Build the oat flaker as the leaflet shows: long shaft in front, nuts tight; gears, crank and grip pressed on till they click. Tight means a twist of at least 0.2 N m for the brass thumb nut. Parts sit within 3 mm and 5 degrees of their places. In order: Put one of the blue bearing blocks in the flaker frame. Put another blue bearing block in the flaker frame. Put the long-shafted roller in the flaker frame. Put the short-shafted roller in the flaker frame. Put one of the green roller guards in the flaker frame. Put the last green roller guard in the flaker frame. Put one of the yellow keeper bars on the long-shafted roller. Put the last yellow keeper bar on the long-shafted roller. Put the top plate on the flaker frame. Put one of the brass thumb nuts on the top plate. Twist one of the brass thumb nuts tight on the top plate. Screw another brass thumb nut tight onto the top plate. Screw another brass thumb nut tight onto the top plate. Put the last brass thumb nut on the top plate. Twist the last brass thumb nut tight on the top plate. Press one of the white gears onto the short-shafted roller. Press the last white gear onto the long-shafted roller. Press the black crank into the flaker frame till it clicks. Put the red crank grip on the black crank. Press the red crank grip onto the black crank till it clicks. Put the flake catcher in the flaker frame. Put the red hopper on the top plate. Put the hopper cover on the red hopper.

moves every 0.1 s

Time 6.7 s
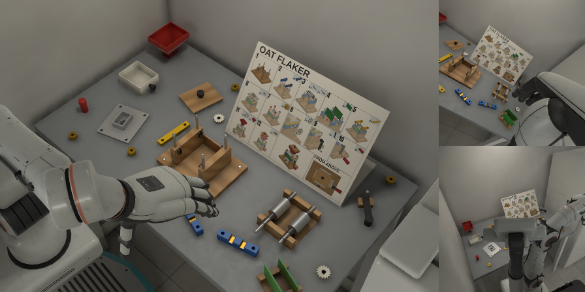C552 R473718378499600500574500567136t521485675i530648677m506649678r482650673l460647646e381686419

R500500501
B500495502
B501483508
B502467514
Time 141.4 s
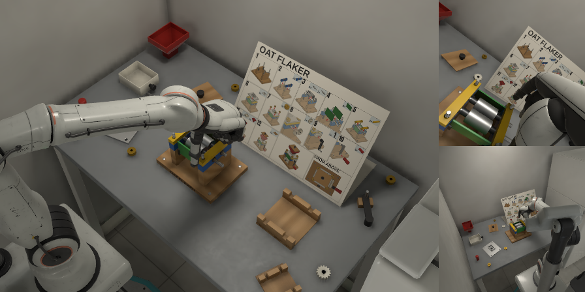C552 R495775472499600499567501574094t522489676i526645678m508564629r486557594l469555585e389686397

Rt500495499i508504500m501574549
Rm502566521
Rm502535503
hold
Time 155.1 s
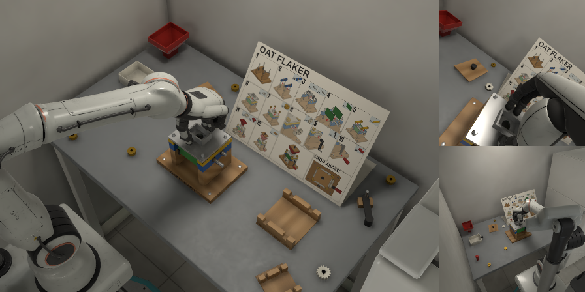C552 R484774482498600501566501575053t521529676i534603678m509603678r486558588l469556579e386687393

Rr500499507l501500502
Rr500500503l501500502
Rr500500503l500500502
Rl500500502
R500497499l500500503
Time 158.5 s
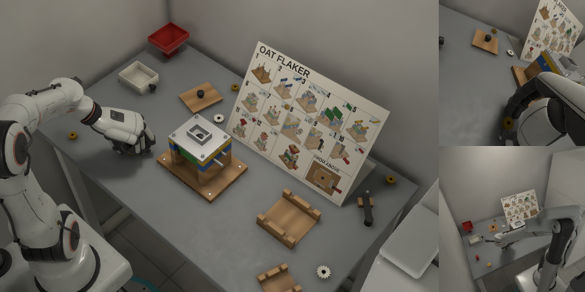C552 R431807494500600499599501514034t522539676i533594678m509594678r486557594l470555585e399685398

hold
hold
Rt500503500i501497500m500497500
Rt500505500i501494500m500495500
Rm500495500
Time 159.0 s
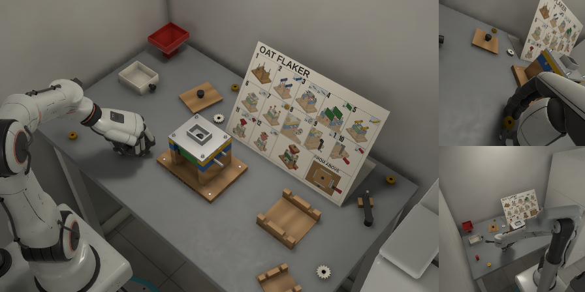C552 R431808494500600500599500514028t522542677i534591678m509592678r486557594l470555585e399685398

Rt500504500i500494500m500495500
Rt500504500i500494500m500495500
Ri499494500m500495500
Rt499500500i499498499m500499500
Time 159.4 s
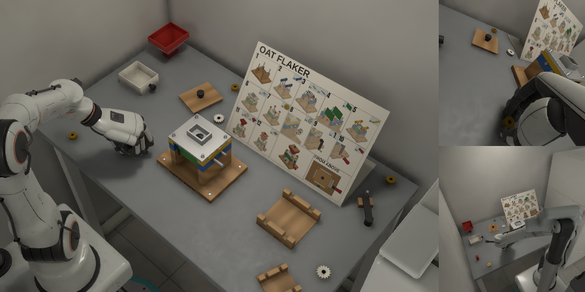C552 R431808494500600500599500514020t522545677i534585679m509586678r486557594l470555585e399685398

Rt500506498i499496498m500498498r500500499l500500499
Rt501512497i499495498m500496498r500500496l501500496
R501500499t502516495i499493498m500494497
Rt501510497i499495498m500496498r500500496l501501496
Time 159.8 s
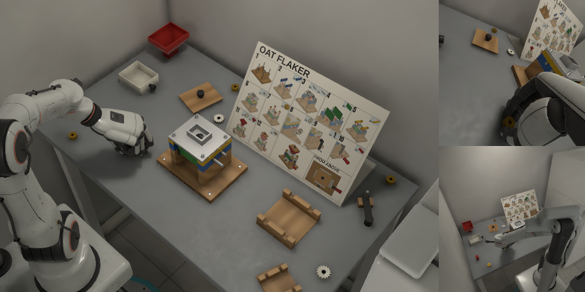C552 R431808494500600499599500514018t521546676i534584678m509586678r486557591l470555582e399685398

Rr500500496l501501496
Ri499495499r500500496
Rr500501496l500501497
Rr500501496l500501497
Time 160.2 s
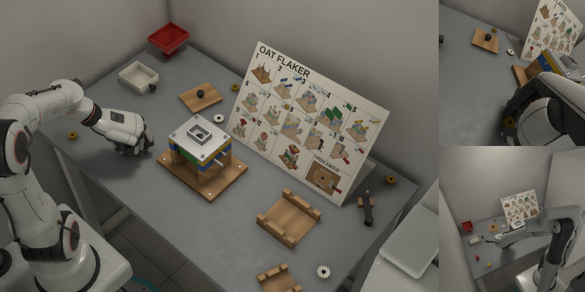C552 R432808493500600499599500514018t521546676i534584678m509586677r486557586l470557577e399685398

hold
Rt502510498r499501496l500501497
hold
hold
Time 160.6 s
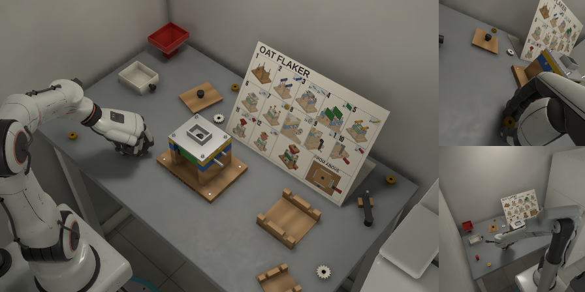C552 R432808493500600499599500514018t521546676i534584678m509586677r486558581l469558573e399685398

Rr500502498l500501499
R501500500
hold
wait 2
R502490500
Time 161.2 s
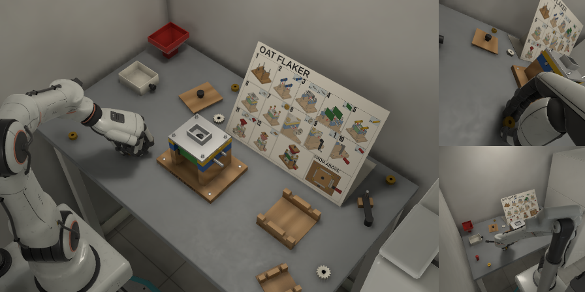C552 R432808493500600499599500514018t521546676i534584678m509586677r486560580l469559572e399685398

R504480503500498500500
R513474512500494500500i499495498r499501499
R524475522500489500500
R531474526500487500500t502512497i499494498m499495499
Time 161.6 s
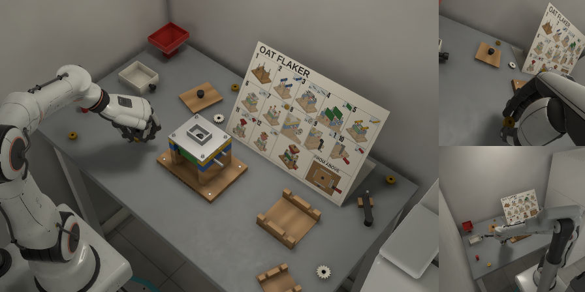C552 R439797501500600499597501526018t522546676i534584678m509586677r485561579l469559572e398686395

R534472525500486500500t502514496i499493498m499494498
R536471519501485500500
R539468513501484499500t502515496i499492498m500493498
R540468506501485499500
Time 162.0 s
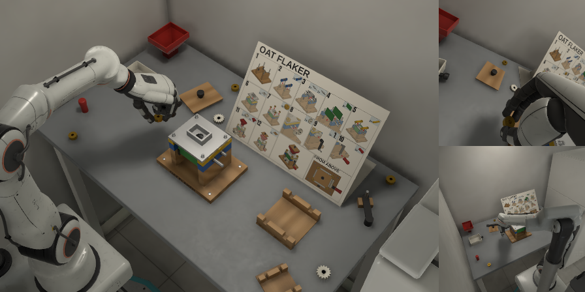C552 R454785508499600498588502547017t522547676i534584678m509586678r485561579l469559572e397685397

R540468501502486499500
R541469494502486499500
R539471487501486499500
R537473482501486499500
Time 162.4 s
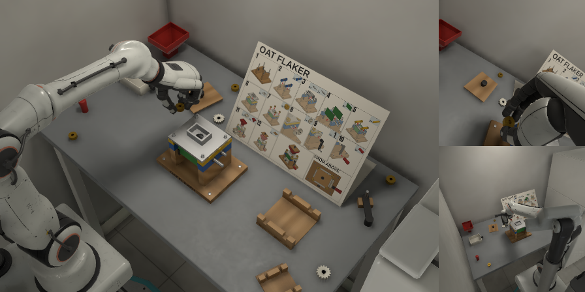C552 R471772506499600499576502564017t522547676i535584679m509586678r485561579l469559572e395686396

R535475479501487499500
R527485482501490499500
R517498487500493499500
R508503493
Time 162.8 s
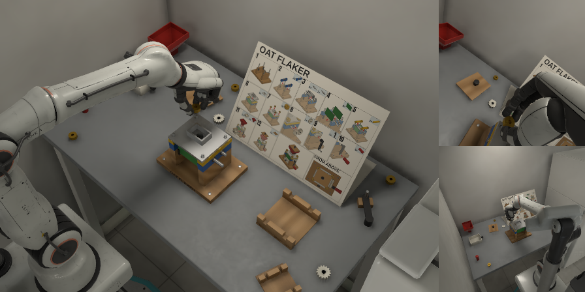C552 R481768500499600500567501574017t522547676i535584679m509586678r485561579l469559572e394686397

hold
R500499499500500499500i498492497m499492496
hold
R500500500
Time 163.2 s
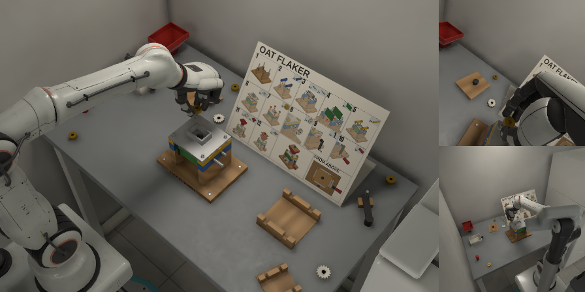C552 R482768499500600500567500574017t522546676i534584678m508585678r485561579l469559572e394686397

R499502500
R499504500
R499505499
R499505499t502511497i499494498m500495498
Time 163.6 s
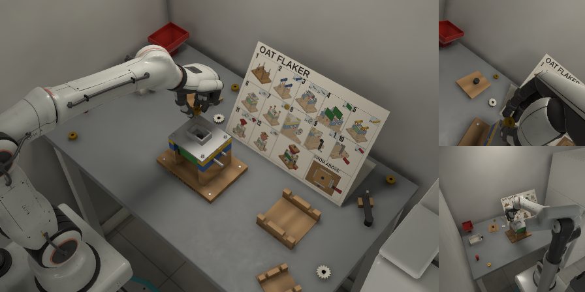C552 R481770499500600499567500574017t522546676i534584678m508585678r485561579l469559572e394686397

R499505499t502510497i499495498
R500505500
R500505500t501511497
R500505499
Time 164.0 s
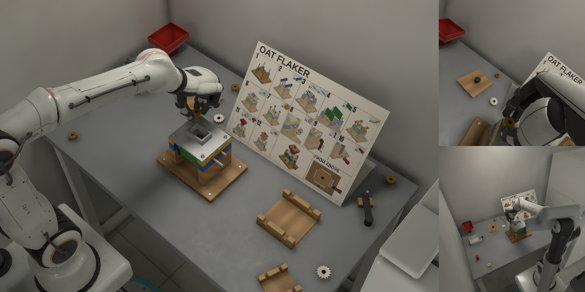C552 R481773499500600499567501574017t522546676i534584678m508585678r485561579l469559572e394686397

R500505499
R500505499
R500499499t501512497i499494499
Rt501513496
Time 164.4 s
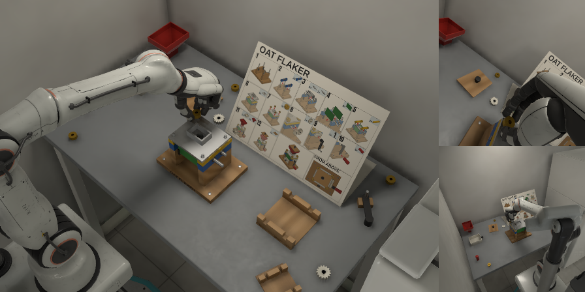C552 R481773499500600499567500574017t522546676i534584678m508585678r485561579l469559572e394686397

Ri498493498
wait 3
Rt500510497i499495498m500496498
Rt500504499i500498499m500498499
Rt500499500i500501500m500501500
R500500499500499500500t500499500i500501500m500501500
Rt500498500i500502500m500502500
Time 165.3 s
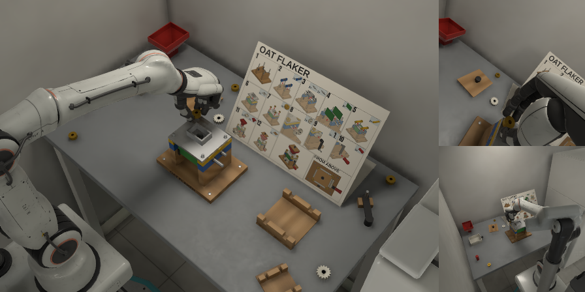C552 R481773499500600499566500575020t522544676i534586678m508587678r485561579l469559572e394686397

R500500499500500500500
hold
R500499500
Rt500501500
Ri500503500r500499502l501498503
Rr501500504l500498503
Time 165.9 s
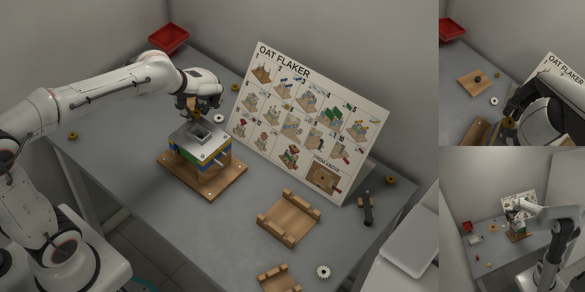C552 R481773499500600499566500575023t522544676i534588678m509588678r485560581l469558574e394686397

Rr501499502l500498503
Rr501499502l500500502
R502500500r500499502
R505502503r499499502l501500501
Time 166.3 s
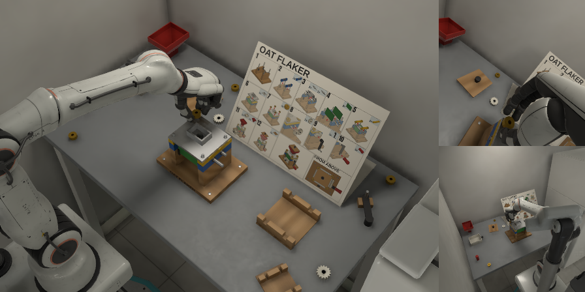C552 R482773500500600499566500575025t522543677i534590678m509588678r486559584l468557576e395686398

R505502508
R501501515t500503499
R494500512t500508499
R486500496t501511498
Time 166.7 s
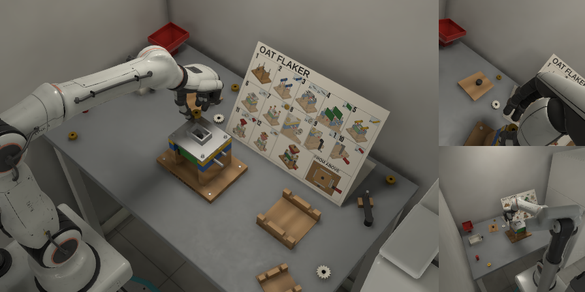C552 R481774504500600499566501575030t521537678i534590678m509588678r486558585l469557577e397685400

R487499484t501512498
R499499482t500505499r500500501l501500501
R510500485t500499500r500500502
R512501486t499496501m500493498
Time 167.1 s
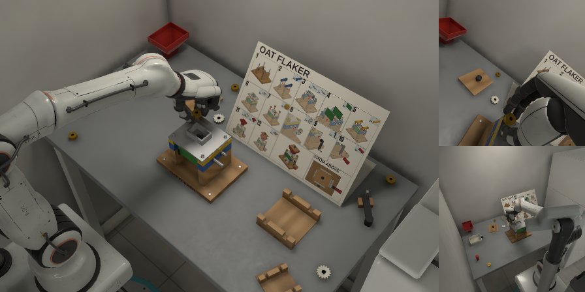C552 R481774497500600500566500575024t522547676i535593679m509591678r486558586l469557578e393686396

R514500492m500494498l500500501
R519500506i498495499m500499499
R514500514i498494499m500501500
R497500511i499498500
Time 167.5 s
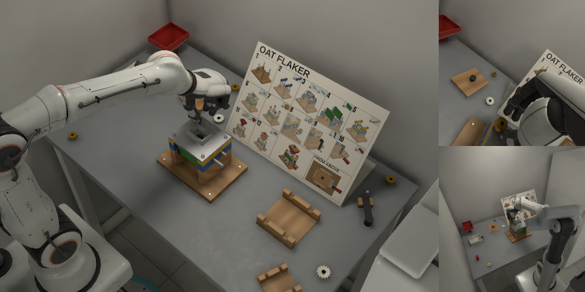C552 R487774500500600499566501575027t518540677i533589678m509588677r486558587l469557579e397685400

R486499509t502503499
R486500515t506505499i501501500
R488500513t508507499
R484499498t509512498
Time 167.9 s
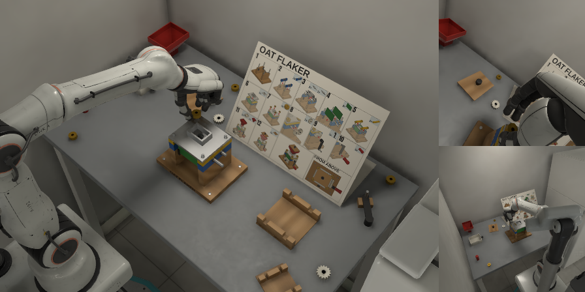C552 R481774503500600499566501575029t522539677i534589678m509589677r486558587l469557579e397685400

R487499485t505513497
R499499482t501505499r500500501l501500501
R510500484t498498501r500499502
R512501485t497496501m499493498
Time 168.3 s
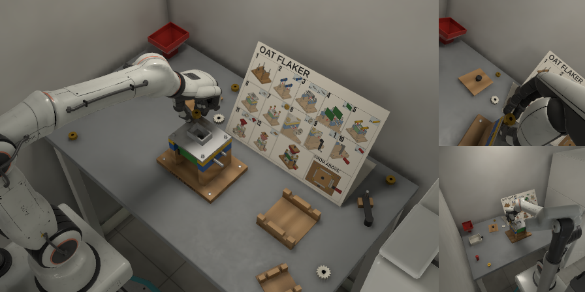C552 R481774497500600500566500575024t523546676i535592679m509591678r486558588l469557579e393686396

R514500492m500494498
R519500506i498495499m500499500
R514500514i498494498
R497500512i499498499l500499501
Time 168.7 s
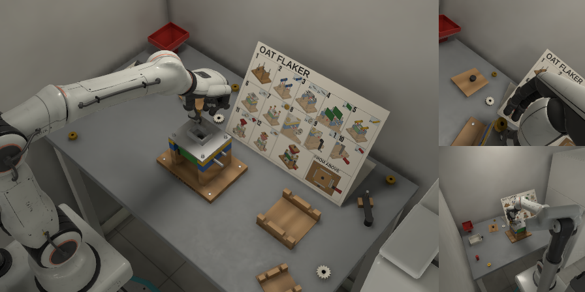C552 R487774499500600499566501575026t520541677i533589678m509588678r486557588l469557580e397685400

R485499509m500501500
R486500515t506505500i501501501
R488500513t508508500l501500500
R485500497t508512498
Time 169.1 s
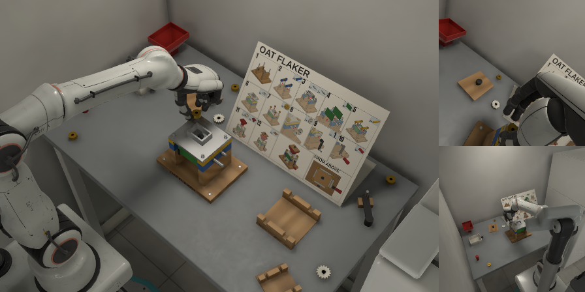C552 R480774504500600499566501575028t522540678i534589678m509589678r486557589l469556580e397685400

R487499484t504513498
R499499482t500504499r500500501l500500501
R510500485t498498500
R513500486m500493498
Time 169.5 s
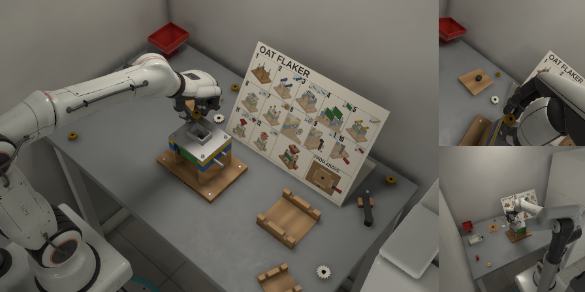C552 R481774497500600500566500575024t523546676i535592679m509591678r486557590l469556581e393686396

R514500492m500494498
R518500506t499499500i498495498m500498499l501500500
R513500514i498494498m500501500
R497500512i499498500
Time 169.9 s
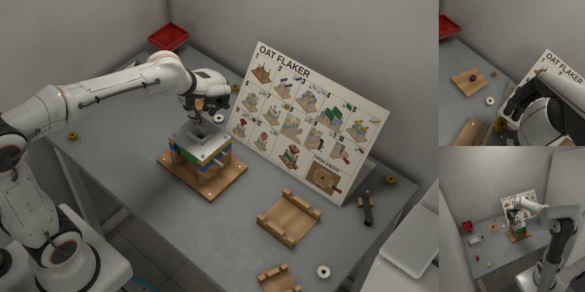C552 R487774499500600499566501575025t520542677i533589678m509588677r486557590l469556581e397685400

R486499510i500500501
R486499515t506504500i500501500
R488500512t508507500
R484500497t509512499
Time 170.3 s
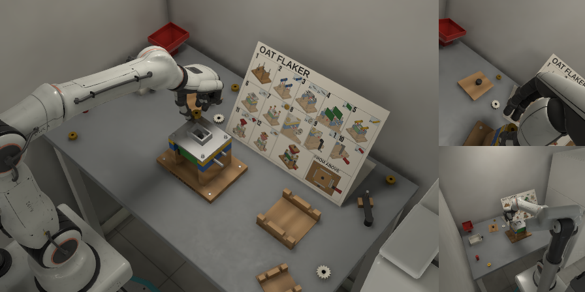C552 R480774503500600499566501575028t522539678i533589678m509589677r486557590l469556581e397685400

R487499485t505513498
R499499483t501504499r500500501l500500501
R510500485t498499500
R513501486t497496500m499493498r500500501
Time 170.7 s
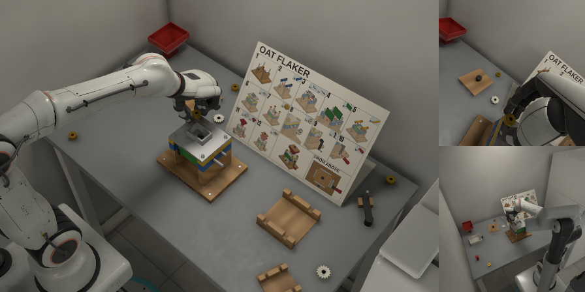C552 R481774498500600500566500575024t523546676i534592678m509591678r486557591l469556582e393686396

R514500492m499493498
R518500505m500498500
R513500513i500495499m500501500
R497500511m500502501r500500501l501500501
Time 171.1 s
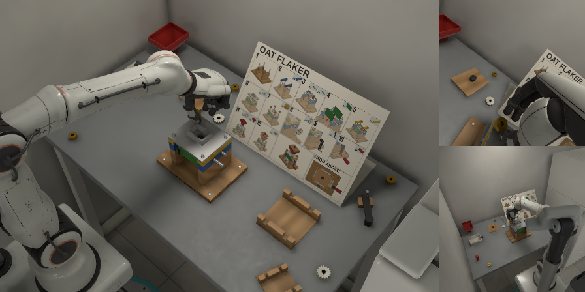C552 R487774499500600499566501575026t520541677i533589678m509588677r486557591l469556582e397685400

R486499510i500500501
R486499515t505505500i500501500
R488500512t507508500
R485500497t508512499
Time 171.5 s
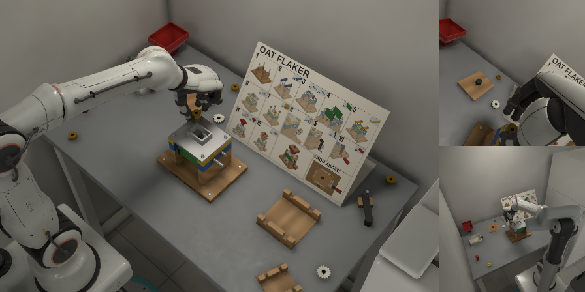C552 R480774503500600499566501575029t522540678i534589678m509589678r486557592l470556583e397685400

R487499485t504512498
R499498483t501504499
R507500487t498499500
R506501493t498497500m500493497
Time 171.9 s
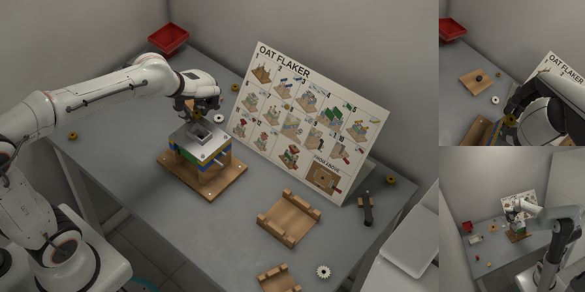C552 R480774498501600500566500575024t523547676i534590678m509594680r486557592l470556583e393686396

Rt498497500m500493497
Ri499498500m500493497
hold
R501500496i499497500m500494498
R506499491m500494498
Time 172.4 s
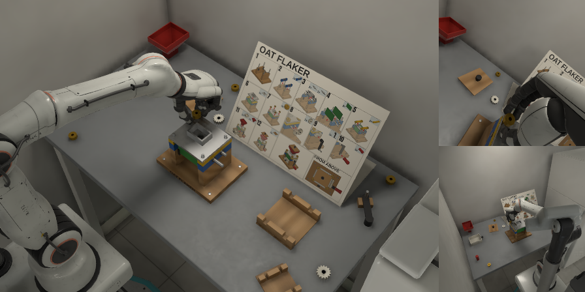C552 R481774498500600500566500575025t522544676i534592679m509590678r486557592l470556583e393686396

R512499493i499496499
R518500505i499493498
R514501514i499493498m500503501
R498500512i500498500
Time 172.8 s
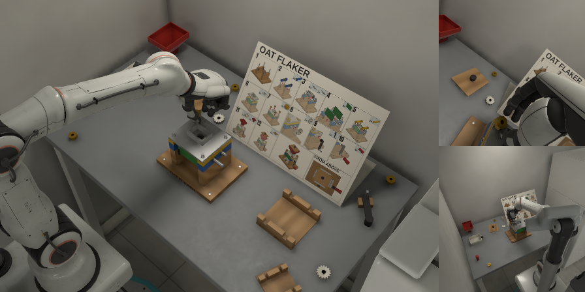C552 R487774499500600499566501575024t520541677i533587677m509586676r486557592l470556583e397685400

R486499509i500501501m500503502
R486499515t505505500i500502501
R487500513t508507499
R484500498t509512499
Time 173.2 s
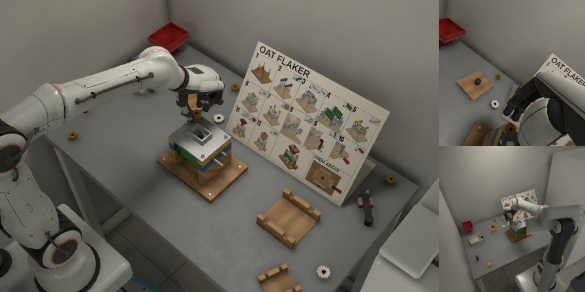C552 R481774503500600499566501575031t520536678i533588678m509589678r486557592l470556583e397685400

R487499485t505513498
R500498482t501504500r500500501l500500501
R510500484t498498500m500496498
R512501486
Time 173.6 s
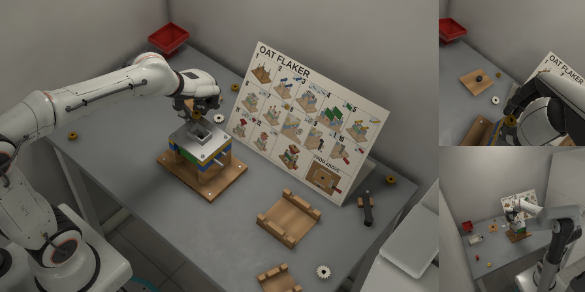C552 R480774498501600500566500575024t524547676i534591679m509593679r486557592l469556584e393686396

R514500492t498497500i500498499m500494497
R519500505m500499499
R514500514i499494498m500501500
R497500512i500498499
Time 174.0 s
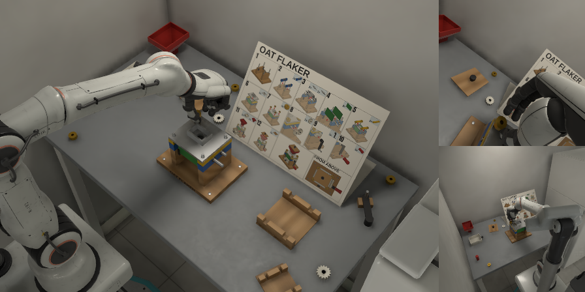C552 R487774499500600499566501575026t520541677i534589678m509588677r486557593l469556584e397685400

R485499509i500501500m500501501
R486499515t505505500i500501501
R488500513t507507499
R484500498t508512498
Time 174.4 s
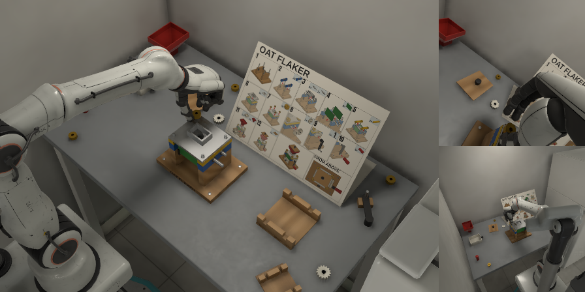C552 R481774503500600499566501575032t520536678i534589678m509589678r486557593l469556584e397685400

R487499484t505513498
R500499482t501504500
R510500485t498499500
R512501486t497496501m499493498
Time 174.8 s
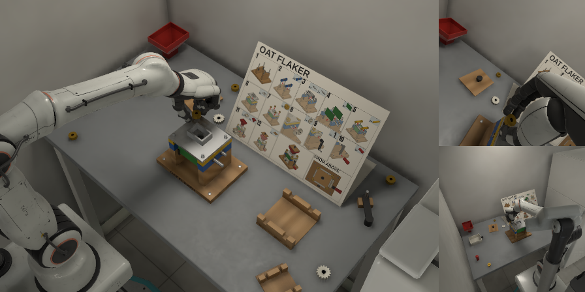C552 R480774498501600500566500575024t523547676i534591679m509593679r486557593l469556584e393686396

R514500492t498497500i500498499m499494498
R519500506m500498499
R514500514i499494498m500501500
R497500511i499498499
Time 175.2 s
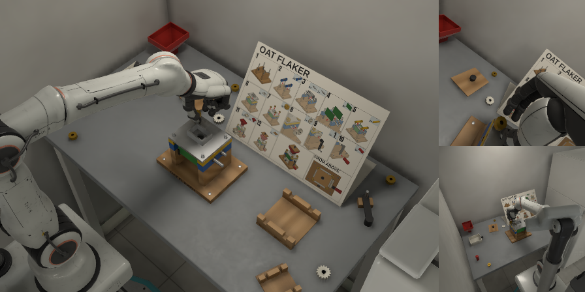C552 R487774499500600499566501575026t520541677i534589678m509588677r486557593l469556584e397685400

R485499510i499500500
R486499515t505504500i500501501
R488500512t508507499
R485500497t509512498
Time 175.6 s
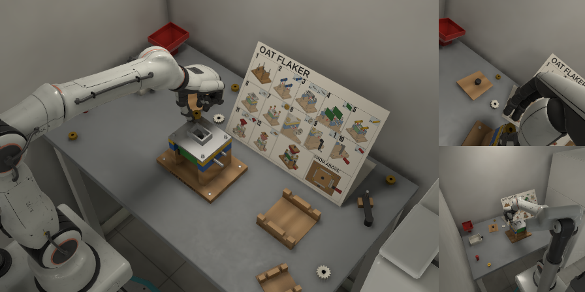C552 R481774503500600499566501575032t520536678i533589678m509589678r486557593l469556584e397685400

R487499485t505513498
R499498483t501505499
R509500485t498499501m500496499r500500501
R512501486t497496501m500493498
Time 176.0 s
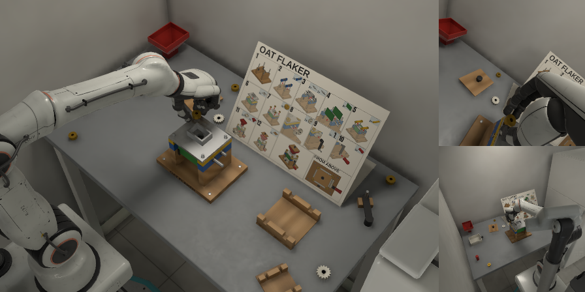C552 R480774498501600500566500575024t524547676i534591679m509593679r486557593l469556584e393686396

R514500492
R518500506i499494498
R514500514i499494498m500501500
R498500512i500498499
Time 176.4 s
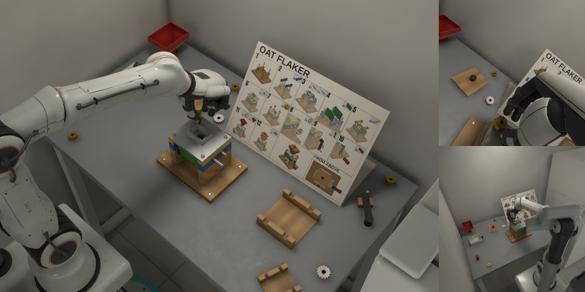C552 R486774498500600499566501575024t521543677i534589678m509588677r486557593l469556584e397685400

R486499510i500501500
R486499515t505505499
R488500512t508508499
R484500497t509513498
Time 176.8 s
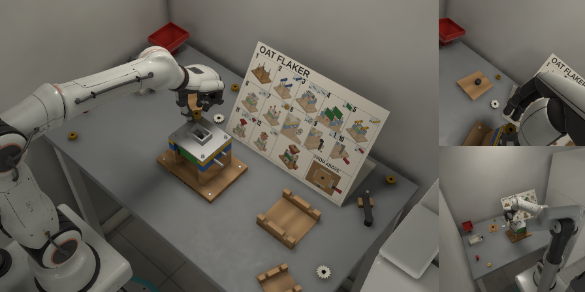C552 R482774503500600499566501575034t517534678i534589678m509589678r486557593l469556584e397685400

R487499485t506513497
R499498482t502505499
R510500485t498498500
R512501486t497496501m499493498
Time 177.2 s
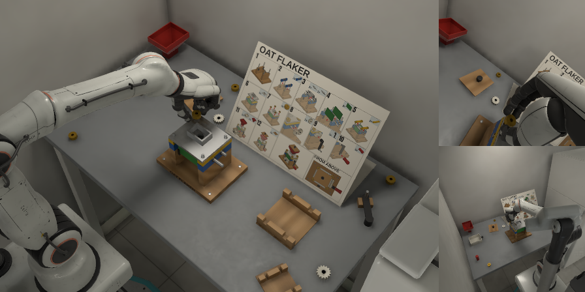C552 R480774498501600500566500575023t524547676i534591678m509593679r486557593l469556584e393686396

R514500492m500494498
R519500505i499495500m500499500
R514500514i499494499
R497500512i500498500
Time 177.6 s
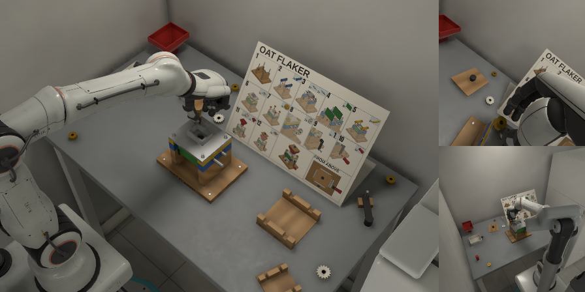C552 R487774499500600499566501575026t520541677i534589678m509588678r486557593l469556584e397685400

R487499505m500501500
R489499502t505505500i500501500
Rt506506500
Rt506507499
